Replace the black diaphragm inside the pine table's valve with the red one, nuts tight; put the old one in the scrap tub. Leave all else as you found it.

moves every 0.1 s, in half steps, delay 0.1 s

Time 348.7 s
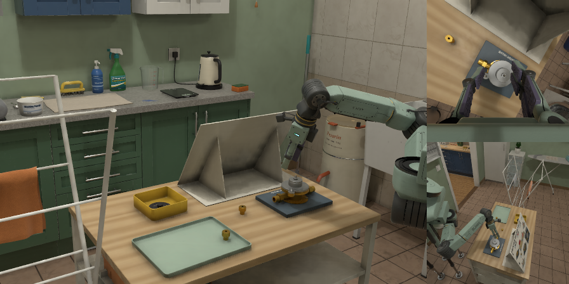C519 R562634599482594529538480590054e662602592

R404552454492408466500
R402556453489408469500
R406558453487410475500
R410560454485416480500e394514503
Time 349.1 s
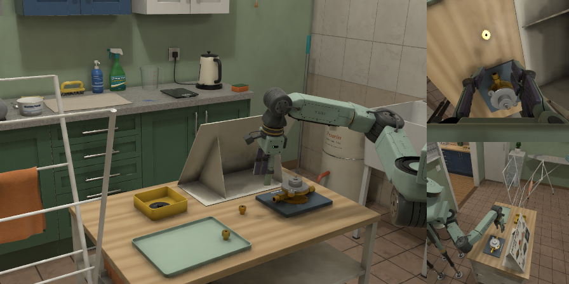C519 R541645589493599512467486593054e635605599

R431558467488430486500e419510497
R454554479490446492500e448524500
R476548490492466498500e474526502
R492532498e497516503
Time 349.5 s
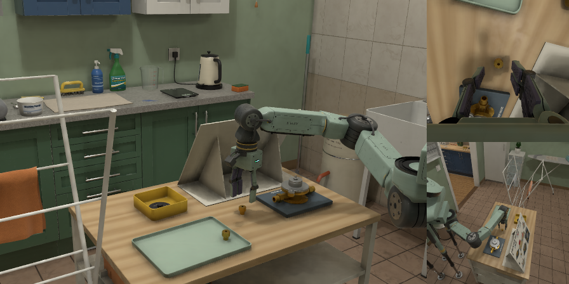C519 R528657582500600501427500568054e616609599

R500518500500498500500e501512503
R502506501500500500500
hold
hold
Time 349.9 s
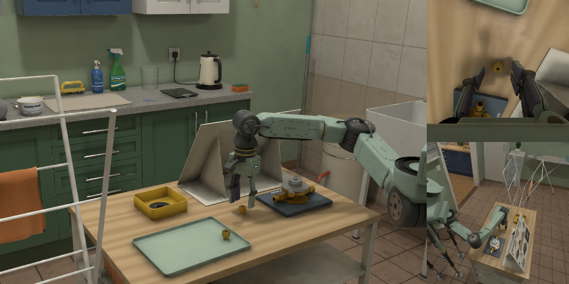C519 R528661582500600500425500566054e615612600

R501510498500500500480
R501520498
R500518500
R500512500
R500506500
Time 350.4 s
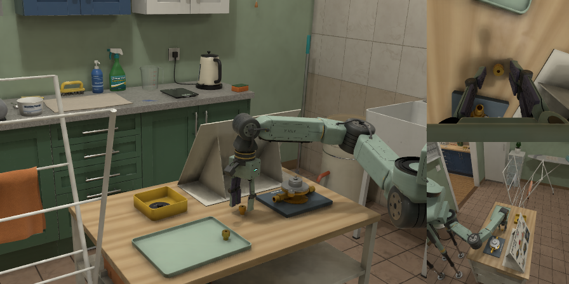C519 R528664582500600500425500566043e615613600

hold
hold
R500500500
R500500500499500502484
hold
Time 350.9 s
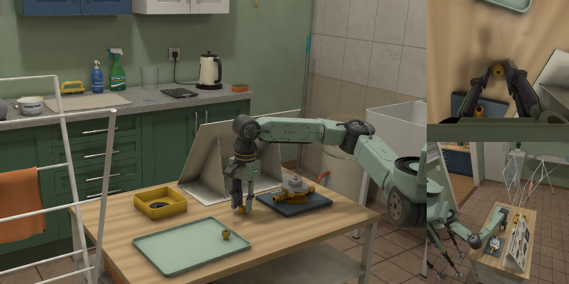C519 R528664582500600500425500566033e616614600

R500500500500500500500
hold
hold
hold
